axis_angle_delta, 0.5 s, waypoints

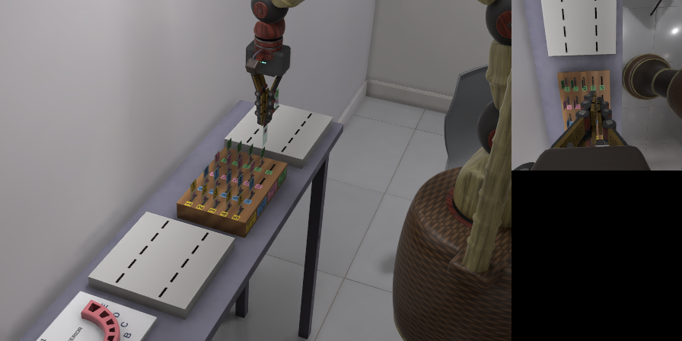R 582 76 201, 1 -2 -100, -95 -30 0, 0. Base. Camera -365 1246 1083, 52 -63 -57, -76 -65 3

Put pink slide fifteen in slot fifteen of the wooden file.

position: -3.2 4.3 -4.7; rotation: 0.74 0.68 -0.04 0.7
base: 0.0 0.0 0.0
